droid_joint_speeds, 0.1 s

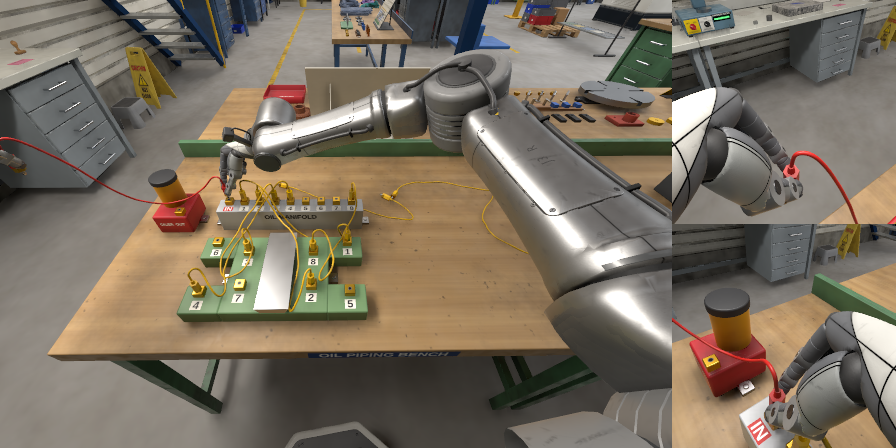R joints 96 26 -96 83 84 -26 67, 698 183 121, -25 42 -87, 88 47 -3, 2, tips 16 37 135, 18 62 136, 7 49 68, -11 47 60. L joints 82 104 -77 132 58 -75 132, 590 471 295, 47 -21 -86, -40 -92 0, 2, tips 16 -38 135, 17 -63 136, 7 -49 68, -11 -47 60. Torso joints 687. Base. Head -9 46. Camera 135 -8 537, 69 -11 -72, -15 -99 0

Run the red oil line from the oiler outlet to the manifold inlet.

[-0.04, -0.01, -0.02, 0.00, -0.08, 0.02, 0.05, 1.00, 0.000, 0.000, 0.000, 0.000, 0.000, 0.000, 0.000, 0.000, 0.000, 0.000, 0.000, 0.000, 0.00, 0.01, 0.00, 0.00, 0.00, 0.01, 0.00, 1.00, 0.000, 0.000, 0.000, 0.000, 0.000, 0.000, 0.000, 0.000, 0.000, 0.000, 0.000, 0.000, 0.000, 0.000, 0.000, 0.00, 0.00, 0.00]
